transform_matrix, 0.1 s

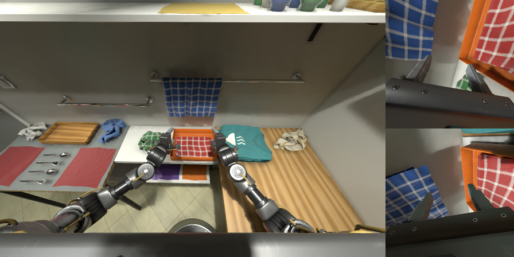R 618 -128 181, 91 20 -37, -37 0 -93, 74. L 620 126 182, 91 -22 -36, -37 0 -93, 74. Base. Head 0 49. Camera 128 0 807, 66 0 -75, 0 -100 0
right matrix: 0.183 -0.374 0.909 0.618 -0.980 0.004 0.199 -0.128 -0.078 -0.928 -0.365 0.181; gripper: 0.074
left matrix: -0.202 -0.372 0.906 0.620 -0.976 0.005 -0.216 0.126 0.076 -0.928 -0.364 0.182; gripper: 0.074
base: 0.000 0.000 0.000
head: 0.000 0.852

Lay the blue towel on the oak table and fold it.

right matrix: 0.193 -0.224 0.955 0.624 -0.980 0.004 0.199 -0.129 -0.049 -0.975 -0.219 0.190; gripper: 0.078
left matrix: -0.211 -0.231 0.950 0.625 -0.976 0.005 -0.216 0.130 0.045 -0.973 -0.226 0.191; gripper: 0.078
